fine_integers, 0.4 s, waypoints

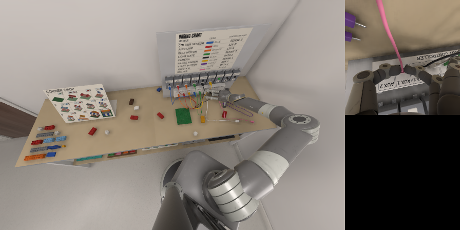R 791 223 68, 46 62 -63, -67 71 21, 5, tips 0 -15 156, 30 121 160, 0 13 160, -30 123 158. Base. Head 33 62. Camera -7 190 922, 40 26 -88, 54 -84 0
79069,22291,6813,-7553,22081,6299,530,0,-1511,15611,3034,12108,16019,0,1349,15993,-3034,12337,15824,0,0,0,5751,10808

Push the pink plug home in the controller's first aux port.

80143,23698,6805,-7578,22097,6276,737,0,-1660,15843,3034,12376,15745,0,1352,15927,-3034,12640,15471,0,0,0,5712,10807
